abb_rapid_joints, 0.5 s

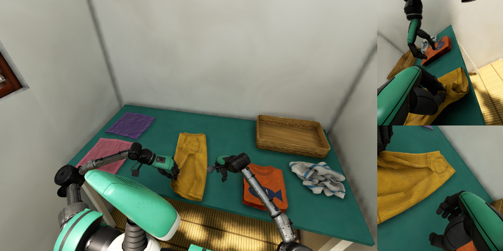R joints 121 68 -66 115 94 -82 19, 546 -205 914, -2 0 -100, 86 51 -2, 40, tips 15 20 124, 21 74 125, 4 74 125, -13 75 122, -27 77 110. L joints 116 54 -69 121 109 -57 -8, 481 16 896, 6 -24 -97, -24 94 -25, 0, tips 18 -50 120, 21 -60 127, 4 -52 124, -13 -50 122, -28 -52 110. Torso joints 54. Base. Camera -12 -249 1651, 74 26 -62, 30 -95 -4
T_ROB_R: MoveAbsJ [120.7,67.5,-65.9,114.8,93.6,-81.5,19.2], vmax, fine, tool0;
T_ROB_R: g_MoveTo 39.6;
T_ROB_R: Set_thumb [15.0,19.7,124.2];
T_ROB_R: Set_index [21.1,74.2,125.1];
T_ROB_R: Set_middle [3.7,74.4,125.0];
T_ROB_R: Set_ring [-12.8,74.7,122.0];
T_ROB_R: Set_little [-27.1,77.1,109.6];
T_ROB_L: MoveAbsJ [115.8,54.5,-69.1,121.1,108.8,-57.1,-8.0], vmax, fine, tool0;
T_ROB_L: g_MoveTo 0.0;
T_ROB_L: Set_thumb [17.7,-50.4,119.7];
T_ROB_L: Set_index [20.9,-60.3,126.9];
T_ROB_L: Set_middle [4.3,-52.2,123.7];
T_ROB_L: Set_ring [-12.8,-49.7,121.5];
T_ROB_L: Set_little [-28.0,-51.6,109.5];
Set_torso [54.2];
Set_base [0.0,0.0,0.0];

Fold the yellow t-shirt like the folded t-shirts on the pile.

T_ROB_R: g_MoveTo 39.5;
T_ROB_R: Set_thumb [15.1,19.6,124.2];
T_ROB_R: Set_middle [3.7,73.9,124.9];
T_ROB_R: Set_ring [-12.7,74.8,122.0];
T_ROB_R: Set_little [-27.1,77.3,109.6];
T_ROB_L: MoveAbsJ [116.1,54.4,-69.4,121.0,108.5,-58.5,-8.0], vmax, fine, tool0;
T_ROB_L: Set_thumb [21.0,-76.7,102.5];
T_ROB_L: Set_index [19.4,-32.0,113.6];
T_ROB_L: Set_middle [4.2,-44.7,119.6];
T_ROB_L: Set_ring [-12.8,-49.6,121.5];
T_ROB_L: Set_little [-27.9,-51.5,109.5];
Set_base [-0.1,0.0,0.0];
